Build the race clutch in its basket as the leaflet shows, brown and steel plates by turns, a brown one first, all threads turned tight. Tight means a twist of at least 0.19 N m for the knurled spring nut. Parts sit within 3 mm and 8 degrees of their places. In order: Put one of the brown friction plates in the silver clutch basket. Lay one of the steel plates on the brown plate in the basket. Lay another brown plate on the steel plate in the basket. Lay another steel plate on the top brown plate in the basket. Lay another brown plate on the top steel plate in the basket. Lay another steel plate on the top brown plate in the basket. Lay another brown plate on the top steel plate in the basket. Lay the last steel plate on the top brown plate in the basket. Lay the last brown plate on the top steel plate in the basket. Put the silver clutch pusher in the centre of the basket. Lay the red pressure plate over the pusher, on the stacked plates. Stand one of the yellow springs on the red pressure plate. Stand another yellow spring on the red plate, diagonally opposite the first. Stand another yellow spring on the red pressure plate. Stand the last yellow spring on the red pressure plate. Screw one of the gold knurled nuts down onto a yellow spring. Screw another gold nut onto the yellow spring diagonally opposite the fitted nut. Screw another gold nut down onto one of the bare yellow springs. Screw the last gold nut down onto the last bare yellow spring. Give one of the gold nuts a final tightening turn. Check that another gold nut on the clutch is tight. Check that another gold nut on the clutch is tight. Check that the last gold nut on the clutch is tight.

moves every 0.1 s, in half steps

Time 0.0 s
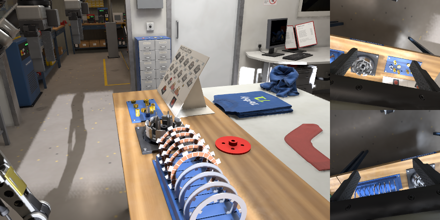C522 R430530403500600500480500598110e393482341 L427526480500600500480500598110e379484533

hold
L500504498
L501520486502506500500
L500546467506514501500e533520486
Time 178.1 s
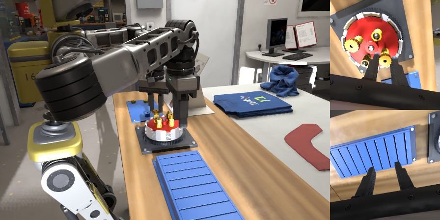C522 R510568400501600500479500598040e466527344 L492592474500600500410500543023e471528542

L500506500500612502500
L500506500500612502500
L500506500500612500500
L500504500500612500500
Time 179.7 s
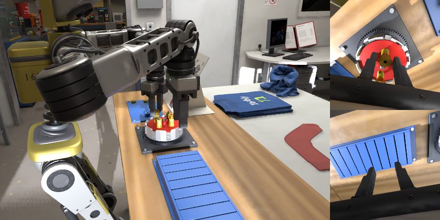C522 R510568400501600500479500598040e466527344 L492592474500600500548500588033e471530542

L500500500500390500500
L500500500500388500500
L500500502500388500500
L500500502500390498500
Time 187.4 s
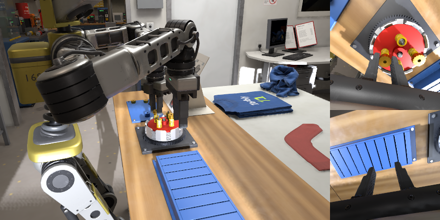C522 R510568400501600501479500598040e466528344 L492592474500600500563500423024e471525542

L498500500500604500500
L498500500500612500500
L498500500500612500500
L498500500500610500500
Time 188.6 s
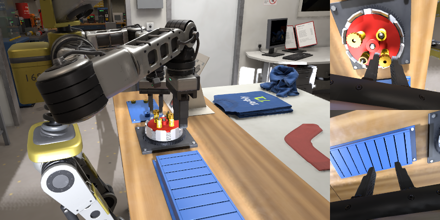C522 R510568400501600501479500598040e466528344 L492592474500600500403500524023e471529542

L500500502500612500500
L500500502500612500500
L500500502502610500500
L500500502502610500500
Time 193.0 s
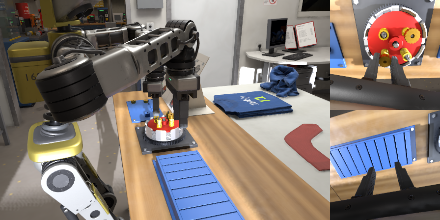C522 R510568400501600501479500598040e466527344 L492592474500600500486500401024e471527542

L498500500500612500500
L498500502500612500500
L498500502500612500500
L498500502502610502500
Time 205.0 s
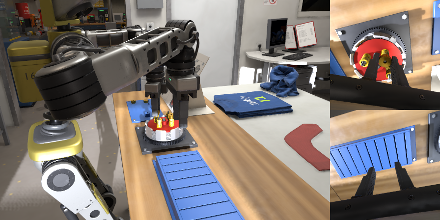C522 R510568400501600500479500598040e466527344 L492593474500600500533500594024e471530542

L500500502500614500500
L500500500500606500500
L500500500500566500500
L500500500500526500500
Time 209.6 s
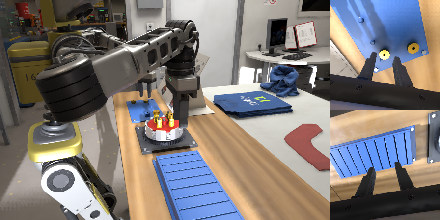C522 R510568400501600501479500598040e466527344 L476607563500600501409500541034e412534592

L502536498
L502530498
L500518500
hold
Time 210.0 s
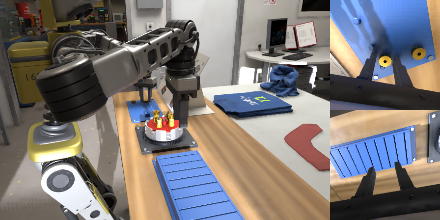C522 R510568400501600500479500598040e466527344 L476613563500600500409500541034e413536591

L500502500
L500500500500500500466
hold
hold
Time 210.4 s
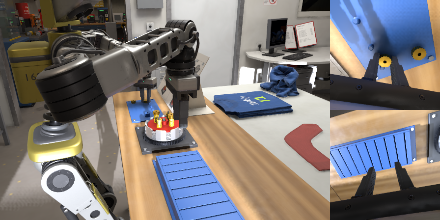C522 R510568400501600500479500598040e466527344 L476613563500600500409500541024e413536591

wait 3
L500498500
L500488500
L502474498
L502456489500496500500
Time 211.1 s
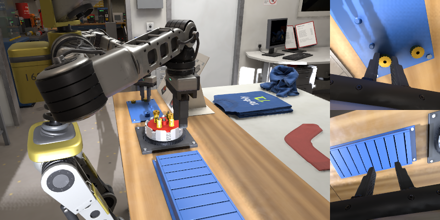C522 R510568400501600500479500598040e466527344 L476610563500600500409500541023e413535591

L504444477500492500500
L508448449500482500500
L515460424500472500500
L518470409500466500500e565488487
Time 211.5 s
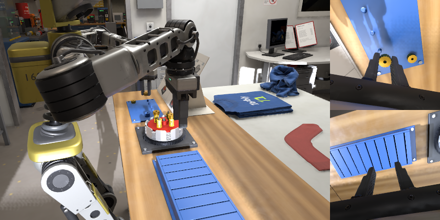C522 R510568400501600500479500598040e466527344 L478600552500600500404500529023e418533590

L519474400500464500500e575486477
L518476396500464500500e582488469
L520478394498462500500e581492465
L520478396498462500500e585492454
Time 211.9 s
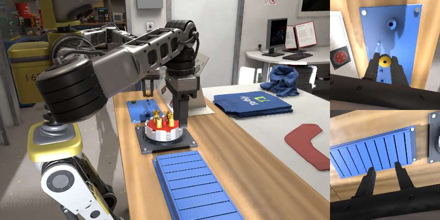C522 R510568400501600500479500598040e466528344 L482594530500600500400500502023e435530584

L520476396500462500500e583490449
L520478396500462500500e582492441
Re502504500 L520478396498462500500e574490434
L520478396498462498500
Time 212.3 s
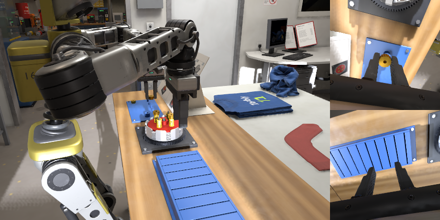C522 R510568400501600500479500598040e466527344 L486589507500600500404500474023e453528571

L518478398500462498500
L519482400500462500500
L518492405500462500500
L516498409500462500500
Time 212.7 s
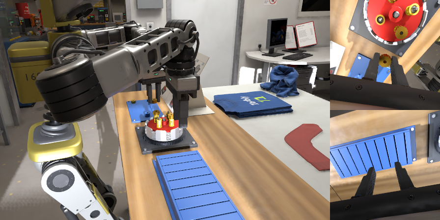C522 R510568400501600500479500598040e466528344 L490586485500600500415500448023e466526553

L517504413498462498500
L516506417498464498500
L513506424500466500500
L511504443500474500500
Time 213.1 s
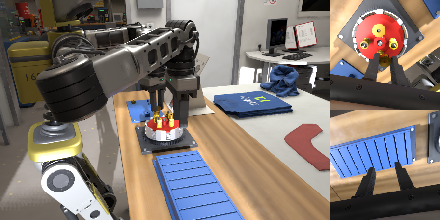C522 R510568400501600500479500598040e466528344 L494587467500600500432500426023e473527536

L507502464500484500500
L503502483
hold
hold
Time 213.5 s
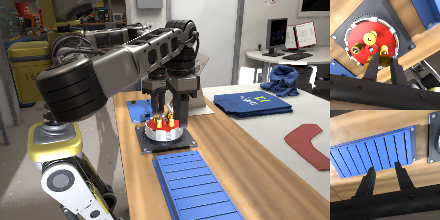C522 R510568400501600500479500598040e466528344 L495587462500600500438500422023e474527531

hold
hold
L500504500
L502510500500500498500
L502518502
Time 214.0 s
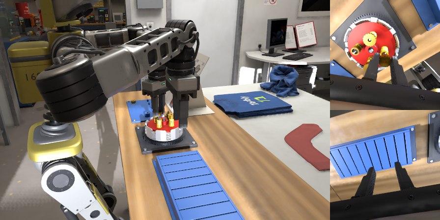C522 R510568400501600500479500598040e466528344 L495589462500600500438500422023e474527531

L500522502
L500516500
L500510500500508500500
L500506500500546500500
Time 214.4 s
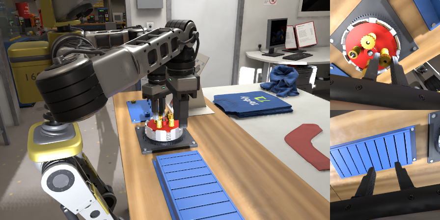C522 R510568400501600500479500598040e466528344 L495592462500600500433500426023e474529531

L500504500500588500500
L500504500500608500500
L500504500500612500500
L500504500500612500500
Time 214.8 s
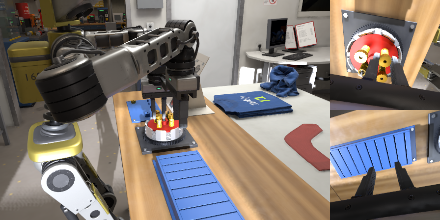C522 R510568400501600500479500598040e466528344 L495592462500600500400500495023e474530531

L500504500500612500500
L500504500500612500500
L500504500500612498500
L500504500500612498500
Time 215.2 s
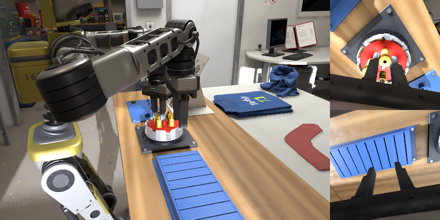C522 R510568400501600500479500598040e466528344 L495592462500600499429501571023e474530531

L500504500500614500500
L500504500500614500500
L500504500500612498500
L500504500500612498500
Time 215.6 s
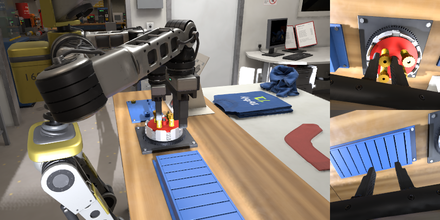C522 R510568400501600500479500598040e466528344 L495592462500600499505501600023e474530532

L500504500502612500500
L500504500502614500500
L500504500500606500500
L500504500500566500500
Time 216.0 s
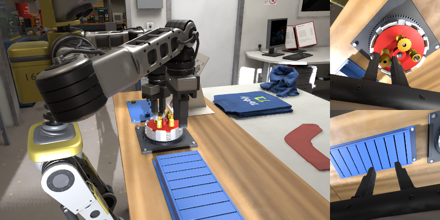C522 R510568400501600500479500598040e466528344 L495592462500600499573500568023e474531532

L500504500500524500500
hold
hold
L500504500500454500510
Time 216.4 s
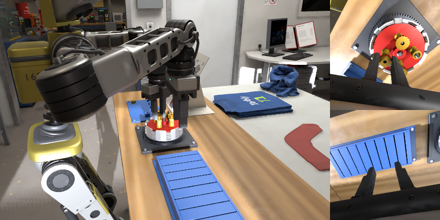C522 R510568400501600500479500598040e466528344 L495592462500600499574500568023e474531532

L500502500500408500500
L500502500500390500500
L500500500500390500500
L500500500500390500500
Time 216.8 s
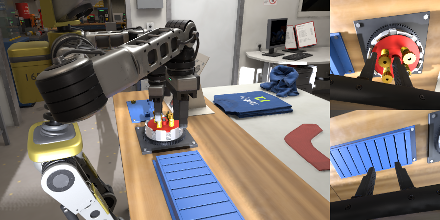C522 R510568400501600500479500598040e466528344 L495592462500600500501500600033e474530531

L500500500500388500500
L500500500500388500500
L500500500500390500500
L500500500498390500500
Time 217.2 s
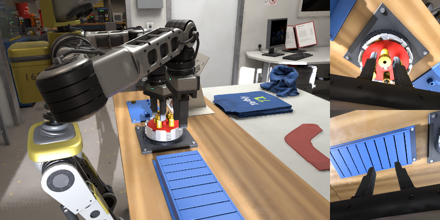C522 R510568400501600500479500598040e466528344 L495592462500600500427500568033e474530531

L500500500498388500500
L500500502500388500500
L500498500500388500500
L500498500500388500500
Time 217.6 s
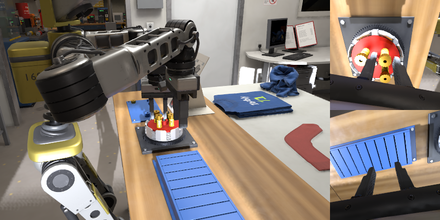C522 R510568400501600500479500598040e466528344 L495592462501600500400501491033e474530531

L500500500498390500500
L500502500498390500500
L500500500500388500500
L500500500500388502500
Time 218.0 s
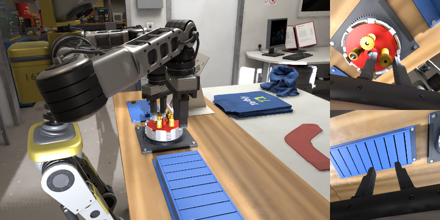C522 R510568400501600500479500598040e466528344 L495592462501600500440500420033e474529532

L500500500500390502500
L500500500500390500500
L500498500500388500500
L500500500500388500500
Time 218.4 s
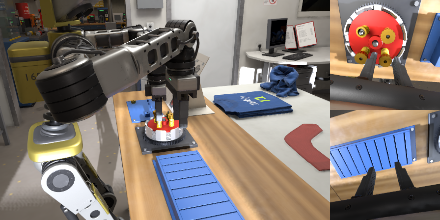C522 R510568400501600500479500598040e466528344 L495592462500600500519500402033e474529531

L502500500500390500500
L500500500500390500500
L500500500500404500467
L500500500500480500500
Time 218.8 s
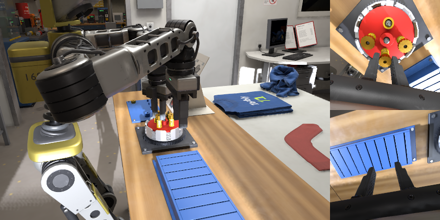C522 R510568400501600500479500598040e466528344 L495592462500600500578500437024e474528531

L500500500500564500500
L500500500500604500500
L500500500500612500500
L500500500500612500500
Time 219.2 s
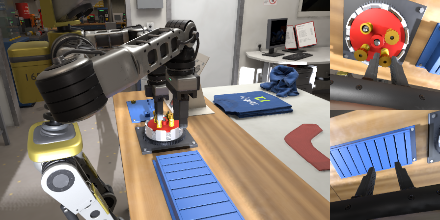C522 R510568400501600500479500598040e466528344 L495592462500600500514500401023e474528531

L500500500500612500500
L500500500500610500500
L500500500500610498500
L500500500500612498500
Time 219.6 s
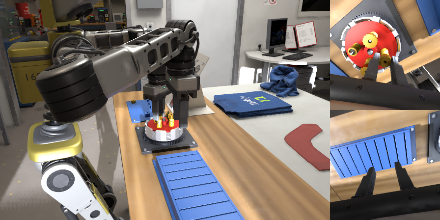C522 R510568400501600500479500598040e466528344 L495592462500600499436500423023e474529531

L500500502500612500500
L500500502500612500500
L500500502502610498500
L500500502502610498500
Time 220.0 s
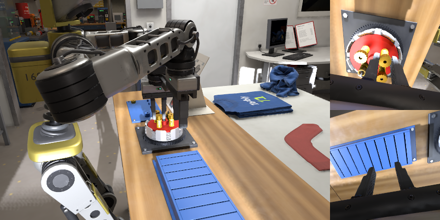C522 R510568400501600501479500598040e466528344 L495592462500600499400500495023e474530531

L500500502500612500500
L500500502500612500500
L500500502500612498500
L500500502500612498500
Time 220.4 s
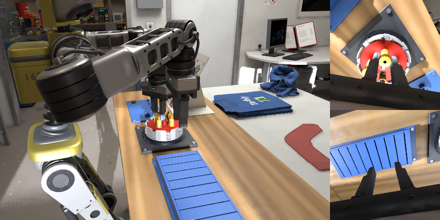C522 R510568400501600501479500598040e466528344 L495592462500600499430500572023e474530531

L500500502502610498500
L502500502502610498500
L502500502500612498500
L502500502500612500500
